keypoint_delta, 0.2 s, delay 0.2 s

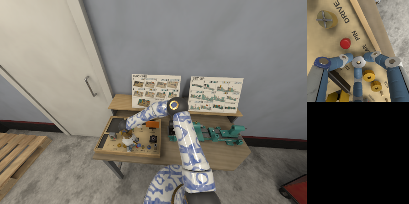R -165 755 348, 0 100 0, -90 0 -43, 25, tips 0 -19 146, 19 11 145, -18 11 146. Base. Head 4 42. Camera 813, 0 67 74, 100 0 0

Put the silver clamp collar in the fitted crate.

R500502500486500494514500507t500502499i496498498m506498498 B500500500
